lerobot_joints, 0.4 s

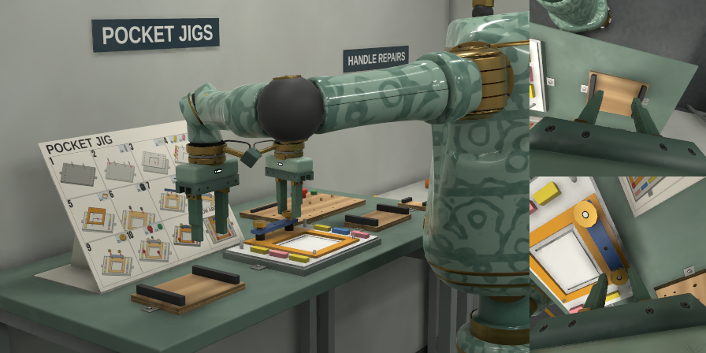R joints 82 35 -91 99 108 -100 -140, 467 -145 69, 0 1 -100, 84 -55 0, 36. L joints 91 50 -92 99 118 -103 61, 487 264 126, 0 0 -100, 35 94 0, 50. Torso joints 361. Base. Camera -39 1518 479, 31 -93 -19, -95 -32 -2
{"right_j1.pos": 82.1, "right_j2.pos": 34.5, "right_j3.pos": -90.6, "right_j4.pos": 99.3, "right_j5.pos": 108.4, "right_j6.pos": -100.3, "right_j7.pos": -140.3, "right_grip.pos": 33, "left_j1.pos": 90.9, "left_j2.pos": 50.2, "left_j3.pos": -91.7, "left_j4.pos": 99.3, "left_j5.pos": 118.1, "left_j6.pos": -102.7, "left_j7.pos": 60.7, "left_grip.pos": 45, "t1.pos": 361.2, "forward.pos": 0.0, "left.pos": 0.0, "turn_left.pos": 0.0}

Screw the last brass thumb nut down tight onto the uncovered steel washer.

{"right_j1.pos": 82.3, "right_j2.pos": 34.4, "right_j3.pos": -90.8, "right_j4.pos": 99.3, "right_j5.pos": 108.5, "right_j6.pos": -100.3, "right_j7.pos": -139.2, "right_grip.pos": 0, "left_j1.pos": 90.9, "left_j2.pos": 50.3, "left_j3.pos": -91.7, "left_j4.pos": 99.4, "left_j5.pos": 118.1, "left_j6.pos": -102.6, "left_j7.pos": 60.6, "left_grip.pos": 45, "t1.pos": 361.3, "forward.pos": 0.0, "left.pos": 0.0, "turn_left.pos": 0.0}
